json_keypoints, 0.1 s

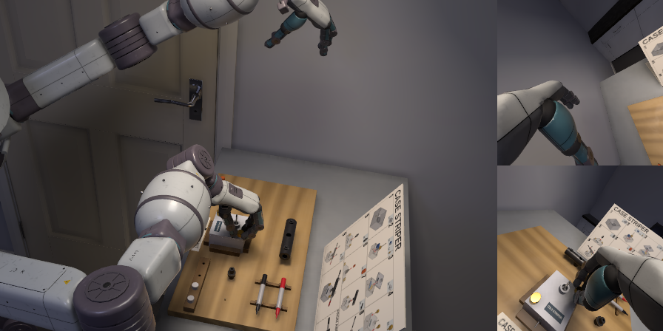R 772 -58 96, 3 1 -100, 98 -17 3, 8, tips 21 44 153, 34 72 154, 9 72 155. L 939 195 477, -16 34 -93, -99 -4 16, 119, tips 21 14 152, 30 -130 154, 6 -130 154. Base. Camera 548 -1090 1157, 17 76 -63, 98 -17 6
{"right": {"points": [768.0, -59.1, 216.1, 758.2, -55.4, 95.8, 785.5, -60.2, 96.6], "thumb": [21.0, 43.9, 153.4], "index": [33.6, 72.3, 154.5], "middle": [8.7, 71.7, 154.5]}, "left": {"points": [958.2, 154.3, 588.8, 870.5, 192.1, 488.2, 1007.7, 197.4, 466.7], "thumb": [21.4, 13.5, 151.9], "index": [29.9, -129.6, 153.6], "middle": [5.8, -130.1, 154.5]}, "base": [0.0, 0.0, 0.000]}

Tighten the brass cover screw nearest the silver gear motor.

{"right": {"points": [769.2, -54.8, 216.1, 764.6, -51.2, 95.8, 781.1, -62.4, 96.5], "thumb": [22.2, 53.3, 150.2], "index": [32.7, 68.5, 153.3], "middle": [8.4, 67.9, 153.3]}, "left": {"points": [958.6, 154.4, 588.5, 870.9, 192.1, 487.9, 1008.1, 197.4, 466.3]}}
